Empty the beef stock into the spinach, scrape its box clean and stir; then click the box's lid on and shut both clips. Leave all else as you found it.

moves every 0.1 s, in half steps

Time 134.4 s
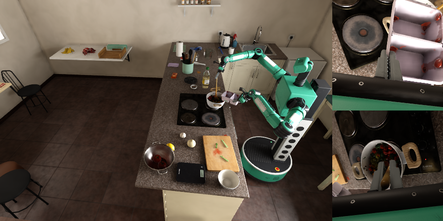C541 R631759680459584465521546586009e745708722 L653761583450572549564492577002e704736467

R442516484492512506500
R462518470487508509500e475520484
R481510475490506508500
R493498488492504506500
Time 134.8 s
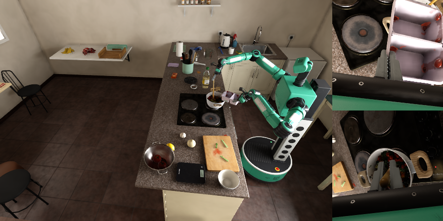C541 R622763676456582463524550583009e738711717 L653761583450572549564492577002e704736467

hold
hold
hold
R516506475488498505500
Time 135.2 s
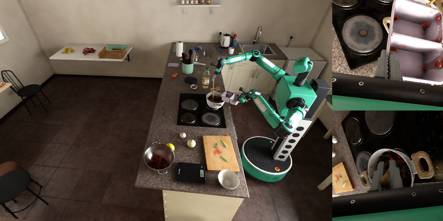C541 R622762676455581462524552582009e738711717 L653761583450572549564492577002e704736467

R534514455482496508500
R554514455484492506500
R570502465487488503500
R575490487497486497500
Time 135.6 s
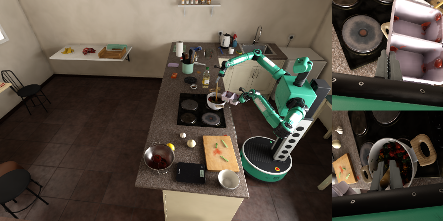C541 R632765669453576455517558580009e745711724 L653761583450572549564492577002e704736467

R565478512506486493500
R540472530514492491500
R509472539520498493500
R470478538520506494500
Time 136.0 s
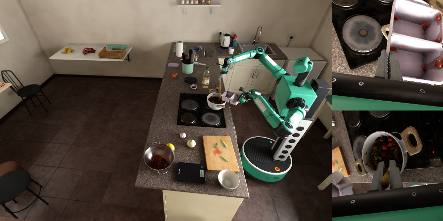C541 R637759674458582460516550585009e750708726 L653761583450572549564492577002e704736467

R445488530515512496500
R439506514504514499500
R449518498493512504500
R481528483481506510500e492526508
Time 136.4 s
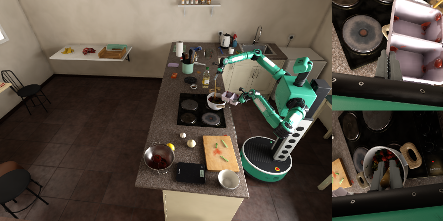C541 R626762676456582463523550583009e742710720 L653761583450572549564492577002e704736467

R517526473477498511500e515530532
R546512478484490506500
R557494487498484501500
R542474498513488497500
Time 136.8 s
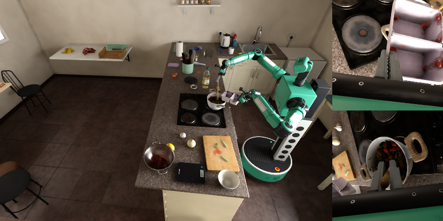C541 R634764673456577454515557581009e747712727 L653761583450572549564492577002e704736467

R518466512526496494500
R481472520522506493500
R456488522514514495500
R450512511496514501500
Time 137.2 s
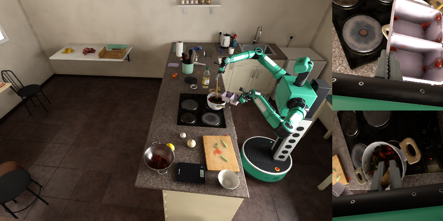C541 R629759675457583465522547586009e744707721 L653761583450572549564492577002e704736467

R464526495482510508500
R499528479477502509500
R532520469480492507500
R558504471491486504500
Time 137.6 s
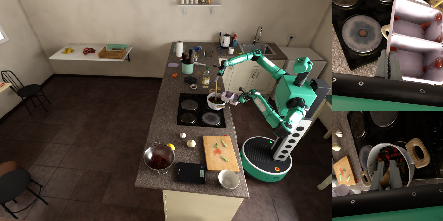C541 R630765672453576455519558579009e744713725 L653761583450572549564492577002e704736467

R566488483500486500500
R558476506512490495500e529472507
R537472527518494492500
R502472542521500491500
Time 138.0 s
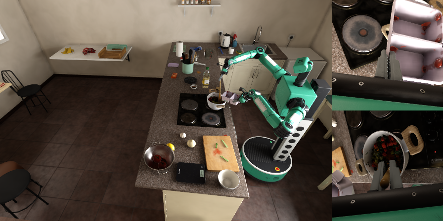C541 R639760673457581459515551585009e751708727 L653761583450572549564492577002e704736467

R470480546520506493500
R445494540515510496500
R430504526508512500500
R434514503499512504500
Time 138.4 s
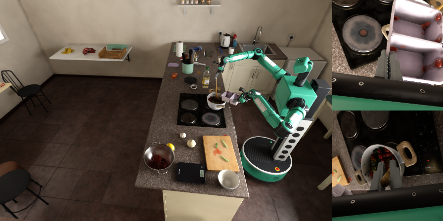C541 R627759679458583464522548585009e744709721 L653761583450572549564492577002e704736467

R446518483492510508500
R474522463487504509500
R503522451484500508500
R535518449484494506500
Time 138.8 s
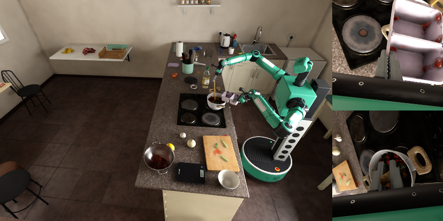C541 R623764673453578459522555580009e739713720 L653761583450572549564492577002e704736467

R554512455486492505500
R542504471491492502500
R520500486
hold
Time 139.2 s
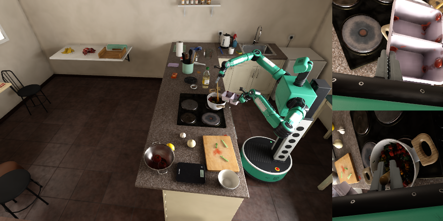C541 R630765667453575454517559579009e744713724 L653761583450572549564492577002e704736467

hold
hold
R503496497494500499500
hold
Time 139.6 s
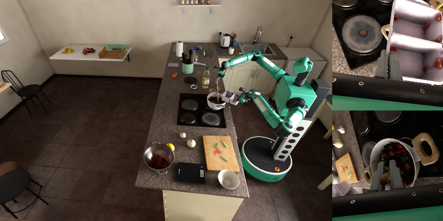C541 R630766667453575454518559579009e743714724 L653761583450572549564492577002e704736467

hold
hold
hold
hold
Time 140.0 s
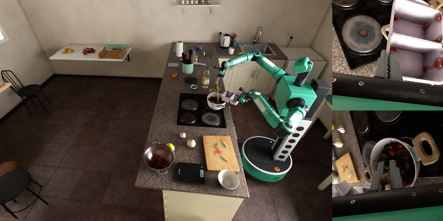C541 R629766667454575453518559578009e743714724 L653761583450572549564492577002e704736467

hold
hold
hold
hold
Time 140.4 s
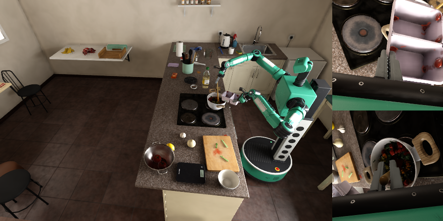C541 R629766667454575453518560578009e743714724 L653761583450572549564492577002e704736467

hold
hold
hold
hold
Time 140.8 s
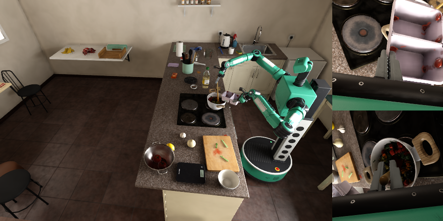C541 R629766667454575453518560578009e743714724 L653761583450572549564492577002e704736467

hold
hold
hold
hold
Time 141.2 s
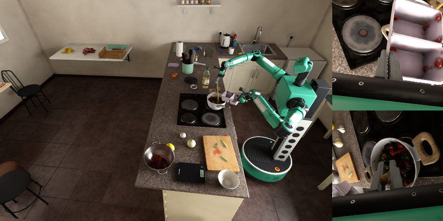C541 R629766667454575453518560578009e743714724 L653761583450572549564492577002e704736467

hold
hold
hold
hold
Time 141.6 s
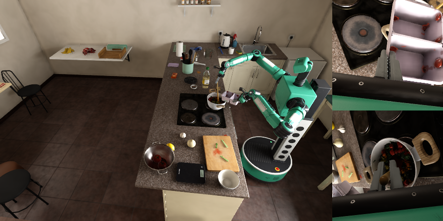C541 R629766667454575453518560578009e743714724 L653761583450572549564492577002e704736467

hold
hold
hold
hold
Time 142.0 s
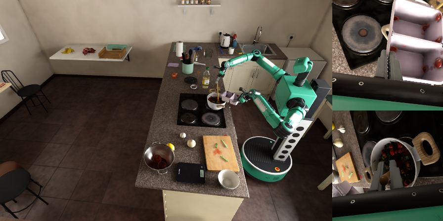C541 R629766667454575453518560578009e743714724 L653761583450572549564492577002e704736467

hold
hold
hold
hold
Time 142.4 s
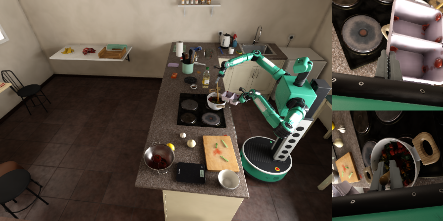C541 R629766667454575453518560578009e743714724 L653761583450572549564492577002e704736467

hold
hold
hold
hold
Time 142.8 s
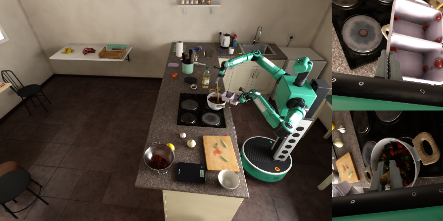C541 R629766667454575453518560578009e743714724 L653761583450572549564492577002e704736467

hold
hold
hold
hold
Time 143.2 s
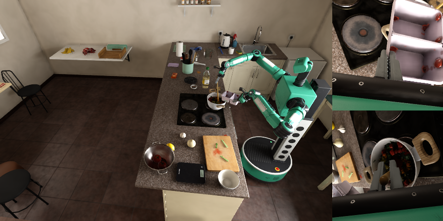C541 R629766667454575453518560578009e743714724 L653761583450572549564492577002e704736467

hold
hold
hold
hold
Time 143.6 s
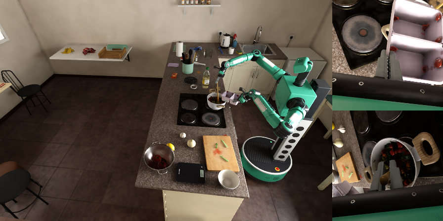C541 R629766667454575453518560578009e743714724 L653761583450572549564492577002e704736467

hold
hold
hold
R506494508500488510500 L499488485500498500500
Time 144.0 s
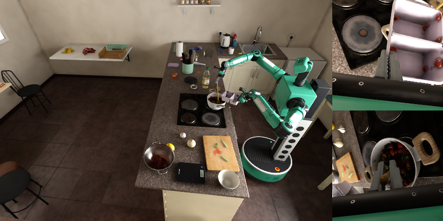C541 R629765667454575453517560578009e743714724 L653761583450572549564492577002e704736467

R511488515502476519500 L496478472500496500500
R521484524506472518500e518524527 L494472466502496500500
R527478525513478513500e521502517 L493472468502496500500
R519472525521486507500e513480499 L494472466500494500500
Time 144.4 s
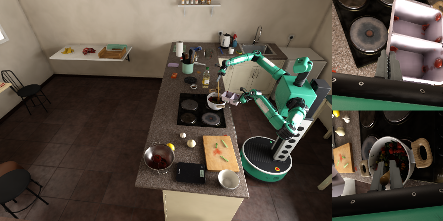C541 R633762671453572449496556583009e747717730 L651756576449572547561492579002e707736463

R503470523526496502500 L494474466500494500500
R477476519523506499500 L492474465
R459486515519512498500 L492474465500496500500
R452500505509512498500 L491474467500494500500
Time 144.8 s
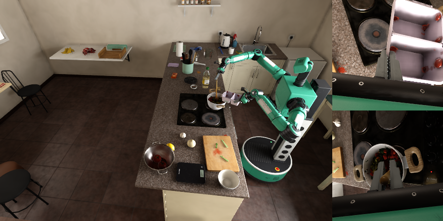C541 R627758674452578460500546589009e745712725 L649750568447572545558492581002e711736460

R454510495496512501500 L491474467500494500500
R474522488483510502500 L493474468502496500500
R498524481477504503500 L495472468502496500500
R525522481477496503500 L496472466500494502500
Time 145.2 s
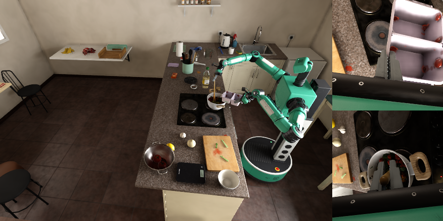C541 R623763672450573453504556583009e741716723 L647746561446572544556491583002e714737458

R543516484483490504500 L497474470
R551502494493488502500 L498482483500498500500
R550488504504486499500
R536474515515490499500 L502498499
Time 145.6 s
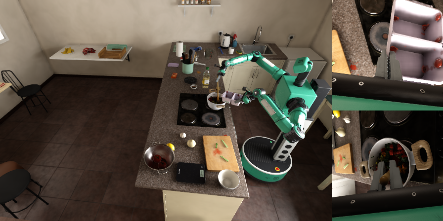C541 R632763671453572448496557582009e746719730 L646743558445572543554492584002e716737457

R518470521523494499500
R493474521523502499500e492460471
R471480518520508501500 Le500494502
R456492512514512501500
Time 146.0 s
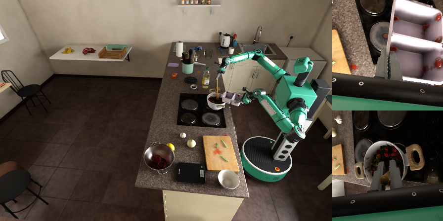C541 R629757674453577457498547588009e746712726 L646743558445572543554492584002e716736456

R450504504506514501500
R460516495493512502500 L501498502
R479520485483508502500
R505522481479502503500
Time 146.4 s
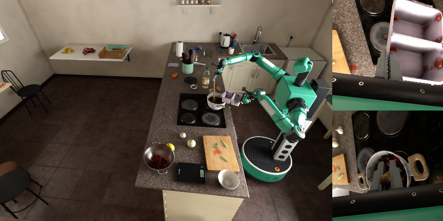C541 R622761672450575456504552585009e740715722 L646743558445572543554492584002e716736456

R527522482479496503500
R545512486485490501500
R553500494494486501500
R548486505504486499500
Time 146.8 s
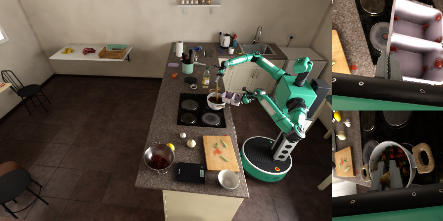C541 R630764670451570448498558581009e745719729 L646743558445572543554492584002e716736456

R539478516513488499500
R518472519521494497500
R495474521523500497500
R471480518521506497500
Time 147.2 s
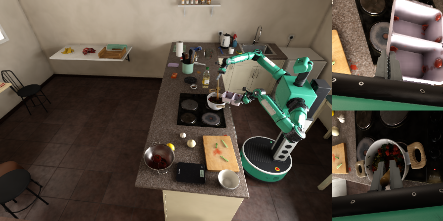C541 R632758673453576455496549587009e748714728 L646743558445572543554492584002e716736456

R456492512515510497500
R452506503504514501500
R458516494493514502500
R480524489485508503500
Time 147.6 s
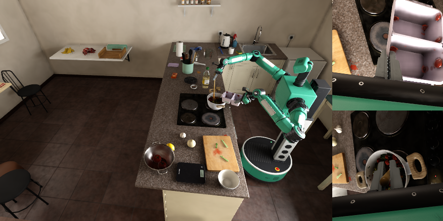C541 R622760673451576458504550586009e741714722 L646743558445572543554492584002e716736456

R502524482479502503500
R527520482479496503500e514530528
R541514483483490502500
R531506489489492502500
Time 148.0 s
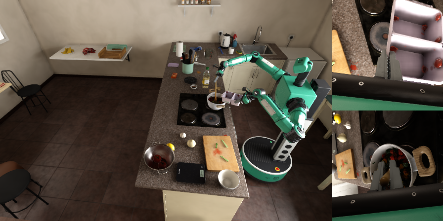C541 R627764670451570448500560580009e743719727 L646743558445572543554492584002e716736456

hold
R505498497
hold
hold
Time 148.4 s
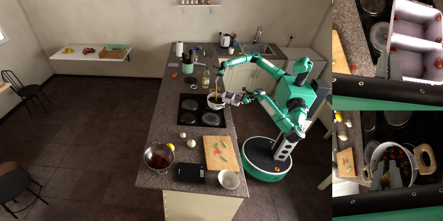C541 R628765670451570447500560580009e744720728 L646743558445572543554492584002e716736456

hold
hold
hold
R493508511486488497500
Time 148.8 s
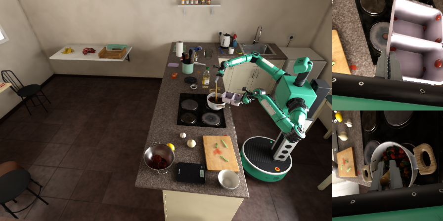C541 R628765670452569446499561579009e744720728 L646743558445572543554492584002e716736456

R483518521477476494500
R477532525471474493500
R483536521470478495500
R492542517472484495500
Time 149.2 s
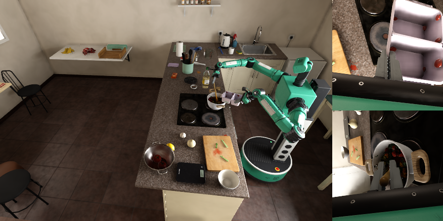C541 R623772675465559427490575566009e737736727 L645743558445572543554492584002e716736456

R498548516476492496500
R499554512479498495500
R502554511481500495500
R501536506488500497500
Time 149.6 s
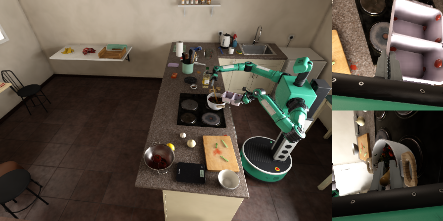C541 R622783677467548419491584554009e734748726 L646743558445572543554492584002e716736456

R503514503496498499500
hold
hold
hold
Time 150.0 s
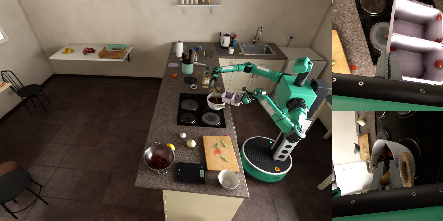C541 R622783678468547418490584553009e734750726 L646743558445572543554492584002e716736456

hold
hold
hold
R503500497502500500514
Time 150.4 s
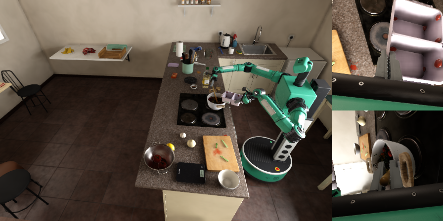C541 R622783678468547418490584553009e734750726 L646743558445572543554492584002e716736456

hold
hold
hold
R509494504
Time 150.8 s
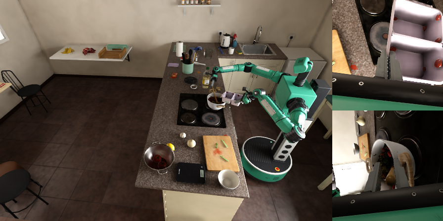C541 R622784677468548418490584553023e734750726 L646743558445572543554492584002e716736456

R529488517
R550480533
R566464543
R571450540501498502500
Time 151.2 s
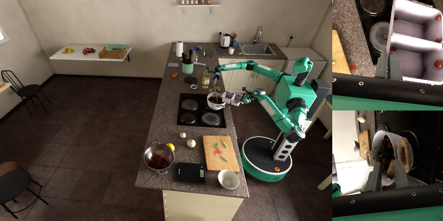C541 R632779684467548419490584553023e742748734 L646743558445572543554492584002e716736456

R563444513506488510500e540472530
R550448481508478518537e520476513
R533456458509472521500e499480496
R524466452509472521500
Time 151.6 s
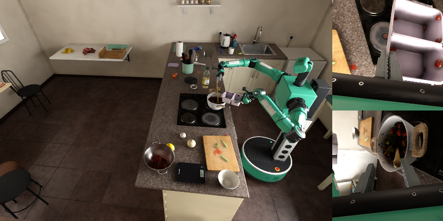C541 R641769680474549417472578555059e749743738 L646743558445572543554492584002e716736456

R519470447511470523500
R519472447511470523500
R517478446511472523500
R513484446509472523500
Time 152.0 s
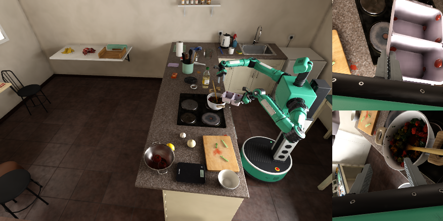C541 R644764670481552416451569554060e746740736 L646743558445572543554492584002e716736456

R509488445511472523500
R505494444511472521500
R502498439511472523500
R499506438509472523500
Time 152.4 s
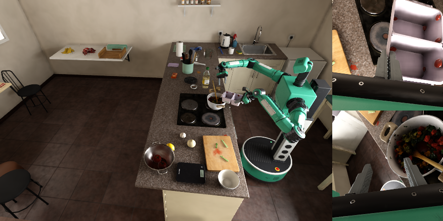C541 R645763656491556418428553545060e740740731 L646743558445572543554492584002e716736456

R497512437509472523500
R493516437511472523540e454498454
R489520436511472523500
R487522433511472523500
